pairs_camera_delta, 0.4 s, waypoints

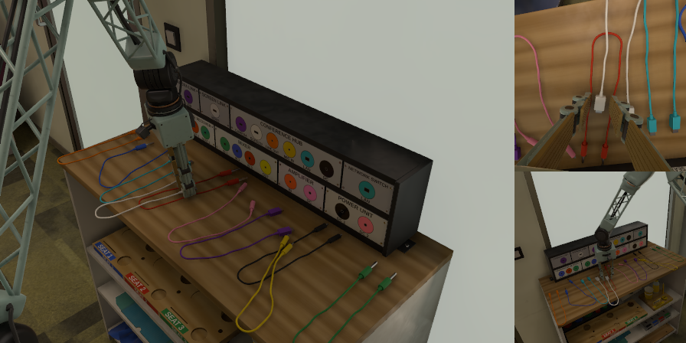R -197 34 1367, 11 79 60, -44 -50 75, 40. Base. Camera 817, 0 -83 -56

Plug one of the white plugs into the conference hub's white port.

position x=+0 y=+1 z=+1 rotation rx=-0.2 ry=-0.4 rz=-0.6 grip=-19 | base forward=+0 left=+0 turn_left=+0.0
